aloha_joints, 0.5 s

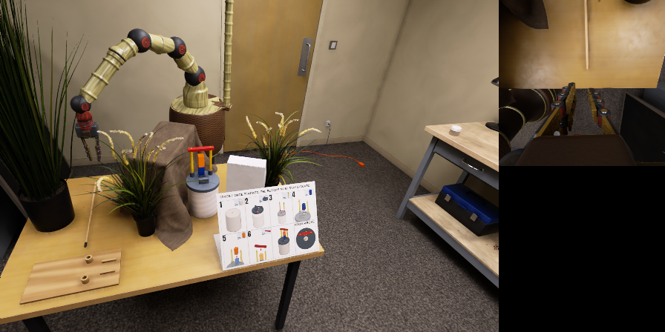R joints 29 38 28 65 -1 49 -56, 643 -338 149, -2 -1 -100, 47 -88 0, 24. Torso joints 235. Base. Camera 1749 576 943, -84 -9 -54, -16 98 7
[0.499, 0.655, 0.488, 1.141, -0.022, 0.864, -0.975, 0.19, 0.235, 0.000, 0.000, 0.000]

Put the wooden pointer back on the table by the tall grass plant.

done
